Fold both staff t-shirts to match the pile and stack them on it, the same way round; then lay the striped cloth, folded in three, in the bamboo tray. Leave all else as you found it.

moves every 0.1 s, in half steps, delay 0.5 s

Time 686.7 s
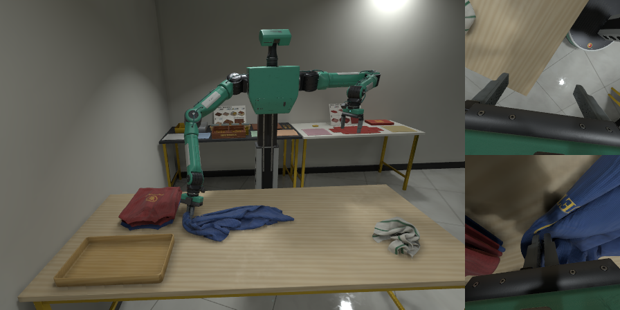C520 R433696527482593467594507467007e437577609 L668601603500600500463500593110e725534676

hold
hold
hold
hold
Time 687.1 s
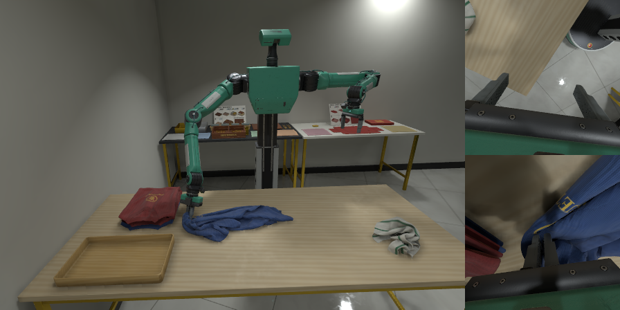C520 R433696527483593467594506467007e437578610 L668601603500600500463500593110e725534676

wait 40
L499502502
Re499502496 L499508502e500512494
Re495502497 L499512502e500518494
Re492504500 L499514502e499520496
Re489506501 L499518504e499520496
R499496502e489508503 L499522504e499526496
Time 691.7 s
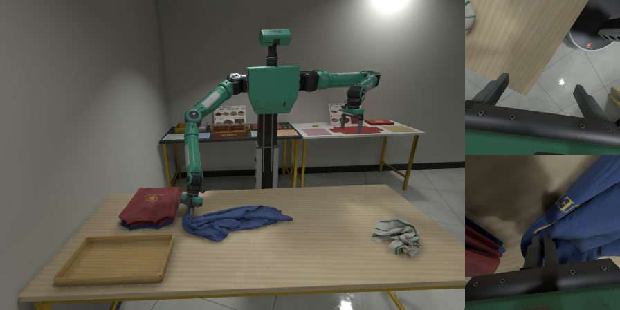C520 R433696527483593467594506467007e437578610 L668601603500600500463500593110e725534676

Re487510503 L499526504e500530494
Re485510502 L499526502e500532494
Re484512504 L499532502e500536494
Re482514506 L499536502e500538494
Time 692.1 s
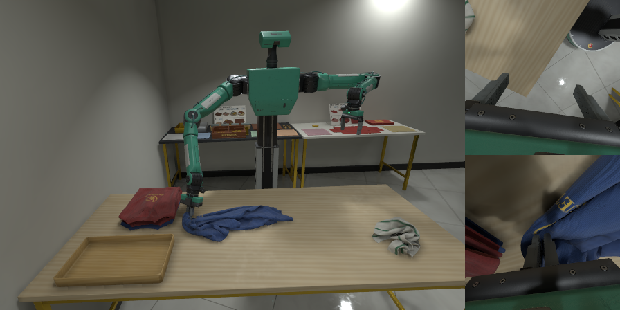C520 R433696527483593467594506467007e435578610 L668604603500600500463500593110e725537676

Re482516506 L499538502e500540494
Re482516506 L499540504e499542496
Re484518506 L499540502e499544496
Re483518508 L499542502e500544494
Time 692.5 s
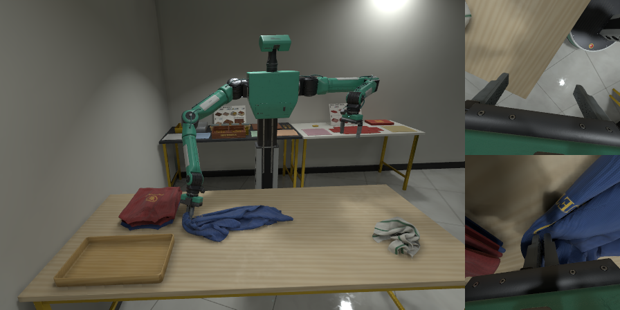C520 R433696527482593467594506467007e432579611 L668610603500600500463500593110e725543676

Re485520508 L499544502e500544494
Re485520508 L501546502e500544494
Re488520507 L501546502e500544494
Re488520507 L499546502e500544494
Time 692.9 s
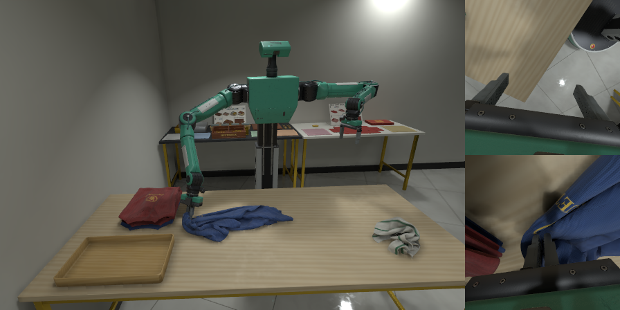C520 R433696527482593467594506467007e428582612 L668619603500600500463500593110e725551676

R499498502e488522507 L499544502e500544494
Re488522507 L499544502e500544494
Re490522508 L499542504e499544496
Re490524508 L499540504e499544496
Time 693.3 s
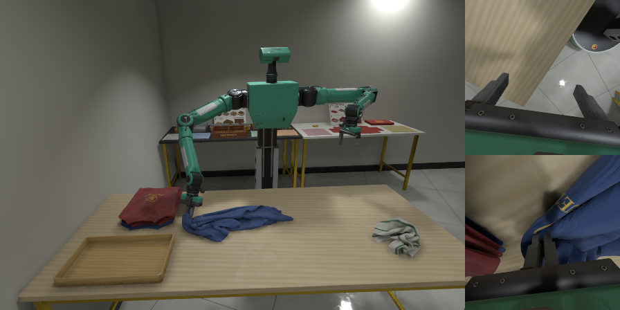C520 R433696527482593467594506467007e424585615 L668629603500600500463500593110e725560676

R499498502e490524508 L501540502e499544496
Re492526508 L501540502e499544496
Re492526508 L499538502e499544496
Re492526508 L499536502e499544496
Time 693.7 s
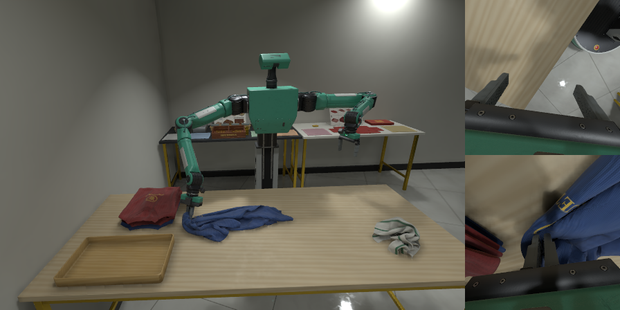C520 R433696527482593467594506467007e420589617 L668638603500600500463500593110e725569676

R499498502e492526506 L499532502e499544496
Re494524507 L499530502e499540496
R499500502e495522503 L499526502e499532496
Re498518501 L499522502e499524496
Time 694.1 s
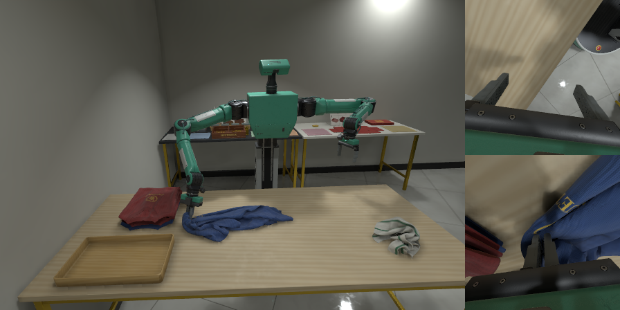C520 R433696527482593467594506467007e418594619 L668646603500600500463500593110e725578676

Re500514500 L499520502e499520496
Re500512500 L499516502e500518494
L499512502e499514496
L501508502e499510496
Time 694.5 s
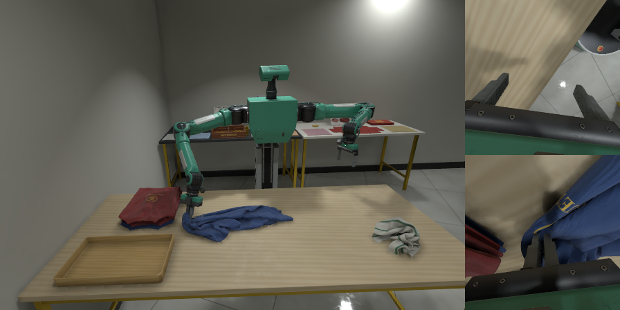C520 R433696527482593467594506467007e415599622 L668654603500600500463500593110e725586676

hold
hold
L499500502
hold
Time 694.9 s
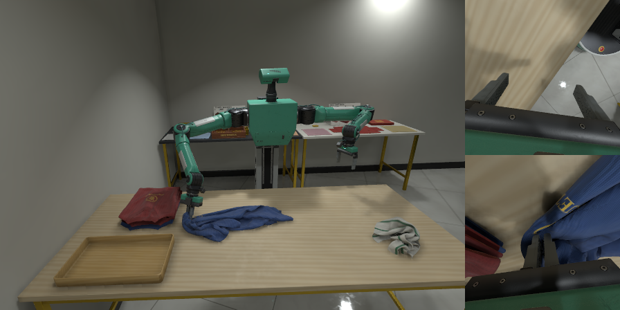C520 R433696527482593467594506467007e414602623 L668658603500600500463500593110e725591676

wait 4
R499500502500500500540
R499500502500500500540
R499498502500500500540
R501498502500500500528
hold
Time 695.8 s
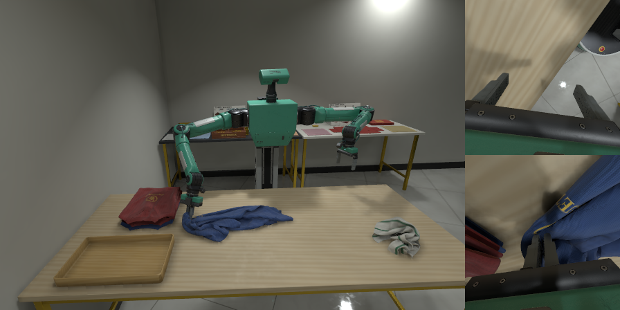C520 R433696527482593467594506467007e414602623 L668659603500600500463500593110e725592676

hold
hold
hold
hold
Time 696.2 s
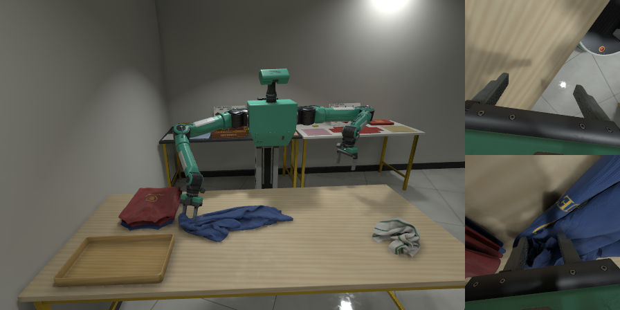C520 R433696527482593467594506467049e414602623 L668659603500600500463500593110e725592676

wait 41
R499488502
R501468502
R502450501
R502442501
R504442501
R501444502
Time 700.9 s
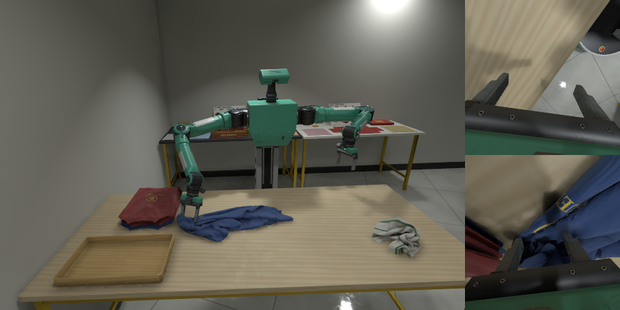C520 R433696527482593467594506467066e414602623 L668659603500600500463500593110e725592676

R501454502
R501474502
hold
hold
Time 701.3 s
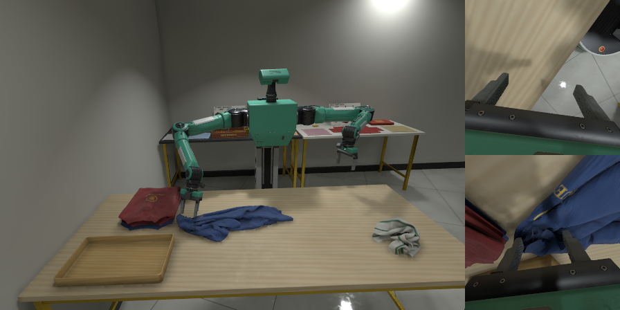C520 R434686527482593467594506467066e413600625 L668659603500600500463500593110e725592676

hold
hold
hold
R502500501
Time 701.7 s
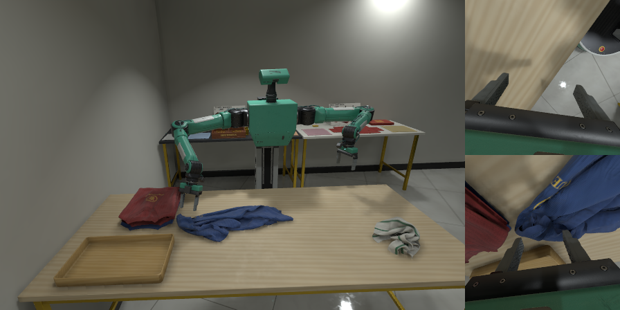C520 R434679527482593467594506467066e411597627 L668659603500600500463500593110e725592676

R504500499
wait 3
R502494501501502498500 L494498498500502500460
R515478498504512493500 L466494479501506498460
R528458495506520487500 L437492456501512498463
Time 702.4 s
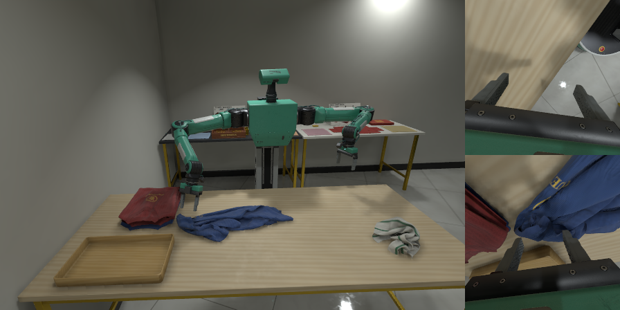C520 R434679527482593467594506467066e412597627 L668659603500600500463500593110e725592676

R538448491507526483500 L422490442500516500500e482522381
R538448491507528483500e513480476 L419490439500516500500
R537444493507528483500e512478478 L418488443500514500500
R537442493505526483500 L420486443498514499500
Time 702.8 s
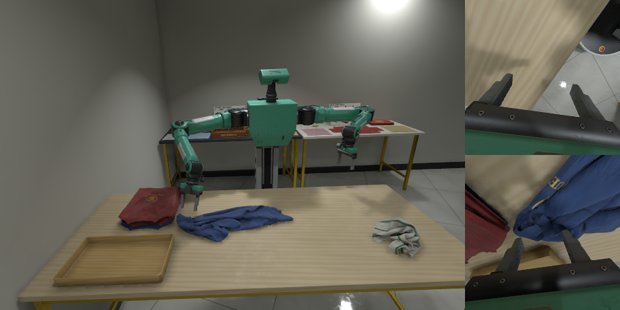C520 R435679527483593467594506467066e412597627 L668659603500600500464500593098e725592675

R538444496507526483500 L420488443498516499500
R539446494507526483500 L420490443498516499500
R543450493507526483500 L419492441500514500500
R550456493507528483500 L419498439500512500500
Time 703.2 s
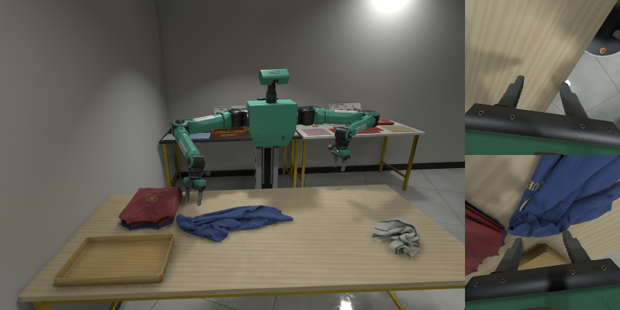C520 R441670525487596474587498451066e414594623 L653657592500600501473499596061e722596654

R557464495506530487500 L422504437498510499500e434506408
R566470495505530491500 L425512440498506499500e435506418
R574478495503530495500 L425518439498504501500
R580484497503532497500 L425522439499504502500
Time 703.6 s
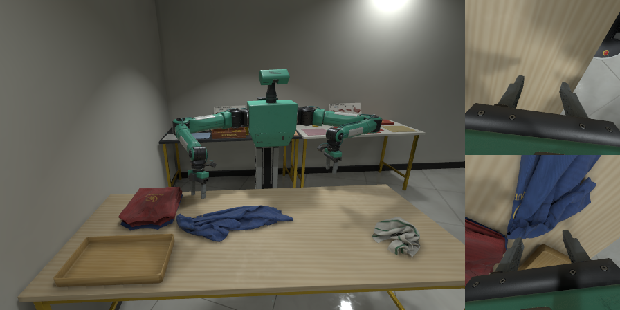C520 R450658523496598480574490433066e416591619 L634655578501600500485500599061e713598631

R582486495503532497500 L426522437500504500500
R582486495503532495500 L425520439498504499500
R582486497505532495500 L425522439498504499500
R582484497505532495500 L425522439498504501500
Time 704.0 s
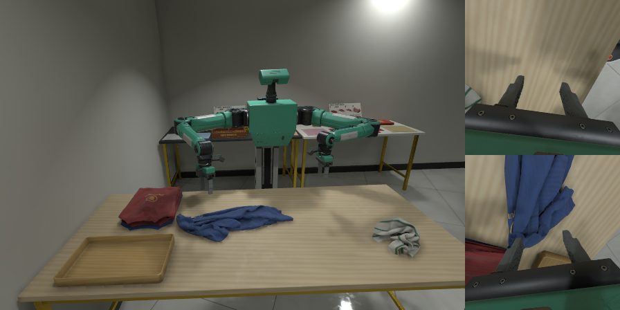C520 R460651521500599484559487420066e420589614 L620656566501600500490500600061e700600612

R582484497503532497500 L427522439498504501500e417510453
R582486495503532497500 L425520439498504501500e414506456
R582486497503532497500 L426518437498504499500
R578486496503530495500 L431518442498504499500
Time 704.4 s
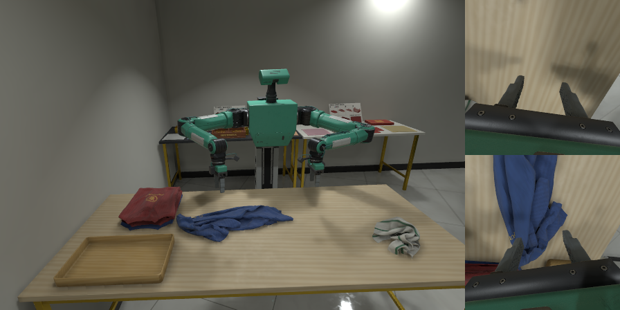C520 R477649520499599487539488409066e427587606 L604661553501600501493499600061e685603597

R550490499503518497500 L456512463
hold
R503496505
R501496504498500499500
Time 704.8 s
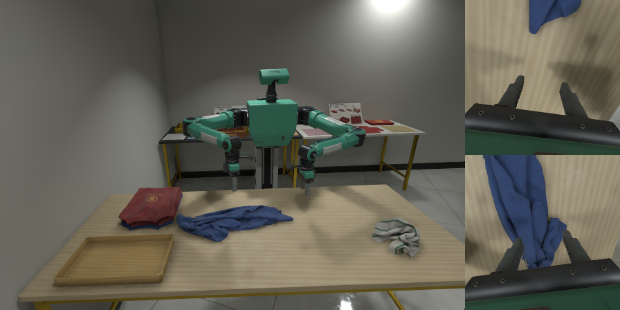C520 R496646519499600490514491401066e436586597 L587667538500600500496500600061e668605587

hold
hold
R502498501
hold
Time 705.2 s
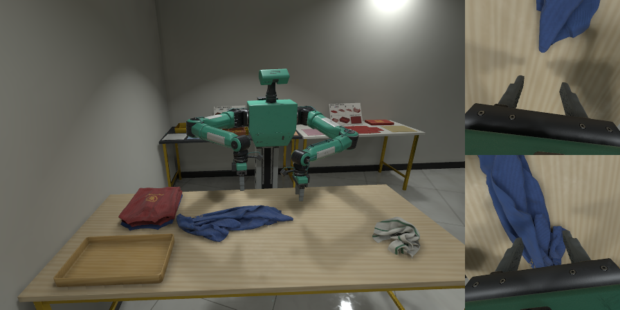C520 R504645518500600492502492400066e442586593 L579670531501600500498500600061e655607583

L503498503
R503496503 L506498502
L506500502
hold
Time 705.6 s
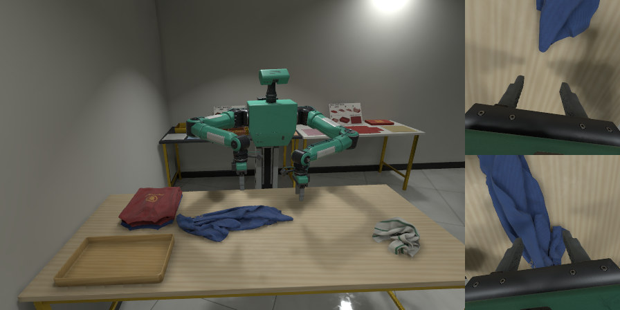C520 R504645518500600492502492400066e442586593 L579669531501600500498500600061e656607583

hold
hold
L491520502500500500489
L479544501
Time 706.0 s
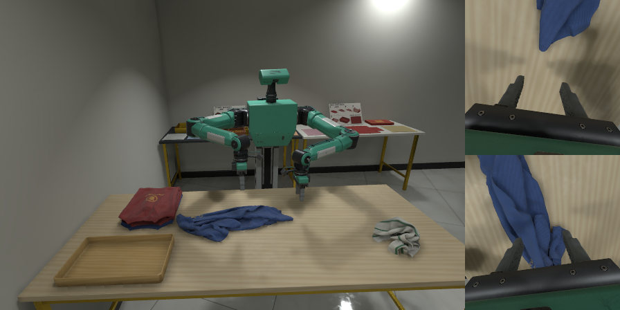C520 R504644518500600492502492400066e442586593 L580669531501600500498500600061e656607583

L472558503
L473556501
L475556501e468526497
L477556502
L477556502
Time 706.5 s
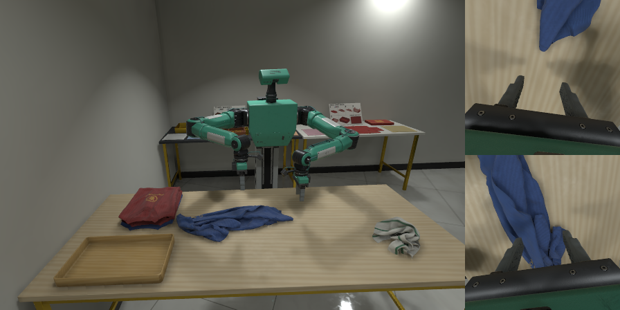C520 R504644518500600492502492400066e442585593 L580670531501600500498500600061e656608583

L479554503
L485558502
L494556500
L499544502
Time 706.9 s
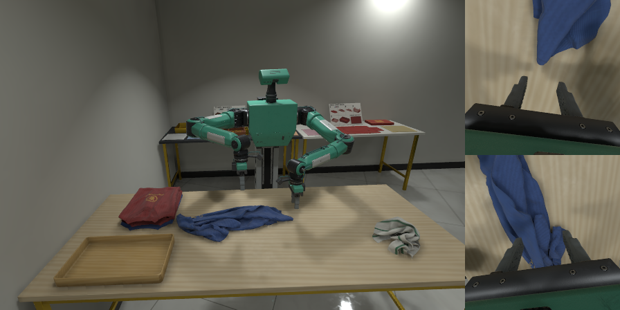C520 R504644518500600492502492400066e442586593 L573683531501600500498500600050e649614582

L501526502
L504512501
L502502501
hold
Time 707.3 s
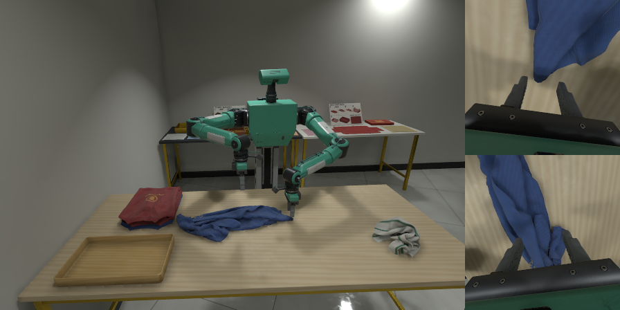C520 R504644518500600492502492400066e442585593 L569694531501600500498500600050e643620582

hold
L501500502
L501504502
hold
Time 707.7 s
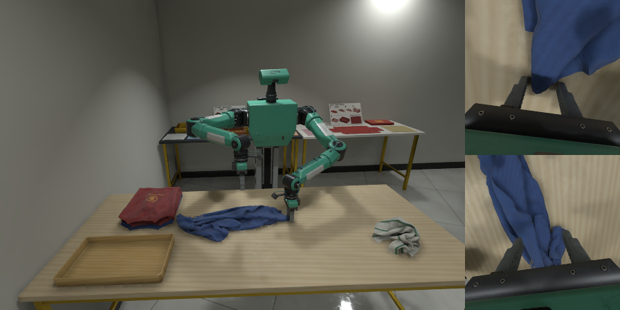C520 R504644518500600492502492400066e442586593 L569703531501600500498500600050e642624583

hold
L501500502500500500460
L501500502500500500460
L502500501499500502460
L502500501499500502490
